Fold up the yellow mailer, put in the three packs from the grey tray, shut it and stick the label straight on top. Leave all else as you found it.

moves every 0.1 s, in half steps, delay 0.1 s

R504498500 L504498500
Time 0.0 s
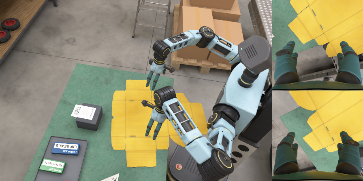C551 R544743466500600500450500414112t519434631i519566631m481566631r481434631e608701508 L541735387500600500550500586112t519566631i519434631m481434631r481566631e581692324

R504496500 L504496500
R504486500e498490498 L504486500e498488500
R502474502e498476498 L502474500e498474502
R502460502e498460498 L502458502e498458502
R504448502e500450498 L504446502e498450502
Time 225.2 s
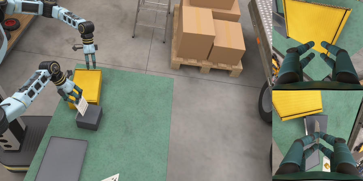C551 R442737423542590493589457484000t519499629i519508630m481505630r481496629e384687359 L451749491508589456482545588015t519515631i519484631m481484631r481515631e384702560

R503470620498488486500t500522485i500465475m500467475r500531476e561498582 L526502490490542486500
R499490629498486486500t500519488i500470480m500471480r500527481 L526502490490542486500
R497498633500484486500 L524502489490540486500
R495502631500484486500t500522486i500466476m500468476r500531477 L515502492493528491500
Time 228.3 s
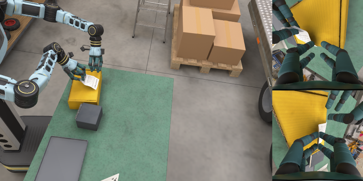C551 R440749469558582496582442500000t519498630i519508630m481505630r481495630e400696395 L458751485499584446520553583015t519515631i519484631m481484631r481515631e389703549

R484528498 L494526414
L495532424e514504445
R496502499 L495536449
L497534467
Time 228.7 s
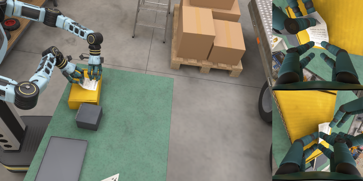C551 R438755468558582496582442500000t519498630i519508630m481505630r481495630e399698396 L458755471499584446520553583015t519515631i519484631m481484631r481515631e392704540

L498528486
L497518495
hold
Rt500522485i500466475m500468476r500531476 L496508497t500504501
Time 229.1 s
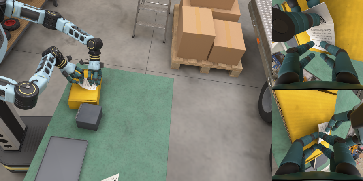C551 R438755468557582496582442500000t519498630i519508630m481505630r481495630e399698396 L458759468499584446520553583011t519512630i519484631m481484631r481515631e392705536

Rt500525483i500463471m500465472r500534472 Lt500506502
Rt500527480i500461466m500462467r500537468
Rm500462468 Lt500508503
Ri500461467 Lr500501501
Rt500499500i500492494m500494496r500501500 Lt500509504r500502501
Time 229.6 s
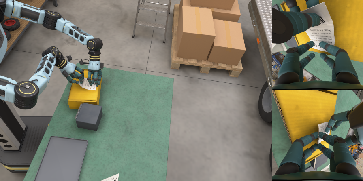C551 R438755468557582495582442500000t519498630i519507630m481505630r481496629e399698396 L458760468499584446520553583011t519512629i519484631m481484631r481515631e393705536

Ri500507499m500508499r500499500 Lt500510504
Rt500501500r500501500
Ri500507499m500507499r500501500 Lt499511503r500501500
Ri500509500m500511501
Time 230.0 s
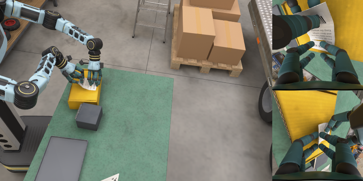C551 R438755469558582496582442500000t519497630i519513629m481511629r481495629e399698396 L458759467499584446520553583012t519513630i519484631m481484631r481516631e393705536

Ri500512501m500514502 Lt499512503
Ri500513501m500515502 L498508500
Lt500512504
Lt500513504r500499500
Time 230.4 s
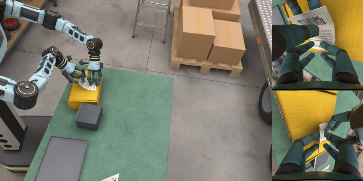C551 R438755469558582496582442500011t519498630i519525629m481526631r481496629e399698396 L457759467499584446520553583013t518513630i519484631m481484631r481516631e393705536

Rm500502500
Lt500514504
hold
Lt500514503
Lt500515503
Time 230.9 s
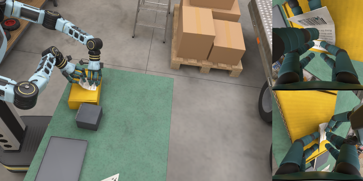C551 R438755468558582496582442500014t519498630i519528630m481529631r481496629e399698396 L457759467499584446520553583013t519514631i519484631m481484631r481515631e393705536

hold
hold
R500500500 Lt500515504
Lt500516504
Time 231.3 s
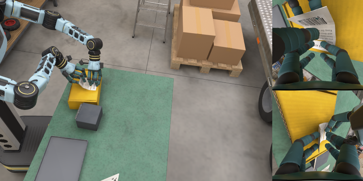C551 R438755468558582496582442500014t519498630i519528630m481529631r481496629e399698396 L457759467499584446520553583014t519514631i519484631m481484631r481515631e393705536

hold
hold
R494500501
R488500500
R480500501 Lt500516504
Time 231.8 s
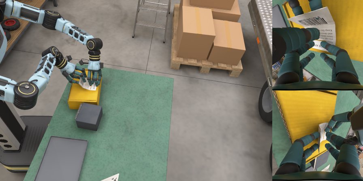C551 R438755468558582496582442500014t519498630i519528630m481529631r481496629e399698396 L458759467499584446520553583014t519515631i519484631m481484631r481515631e393705536

R476500500 Lt500517504
R468498499
R460496500 Lt499517504
R451494501
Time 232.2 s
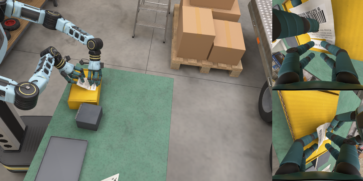C551 R435756469557582496582442500015t519497631i519528630m481529631r481495630e399699395 L458759467499584446519553583014t519515631i519484631m481484631r481515631e393705536

R445492500 Lt498517503
R441488501
R441484499e501498504 Lt498517503
R462488500i500501501e501498504
